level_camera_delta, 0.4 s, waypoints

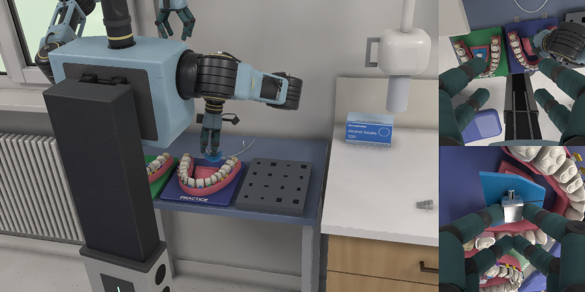R -103 810 1370, -21 95 -23, 13 -21 -97, 15, tips 18 -14 130, 19 17 131, -19 6 128, -19 -5 128. L -170 432 1472, 0 100 0, 92 0 -40, 50, tips 19 33 131, 19 -33 131, -19 -33 131, -19 33 131. Base. Camera 913, -4 50 86, 100 8 0

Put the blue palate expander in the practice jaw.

R470535483499547502486t500513495i500481492m500488494r500512494 L500500500500500500501t500500500i500499500m500499500r500500500 B500500500
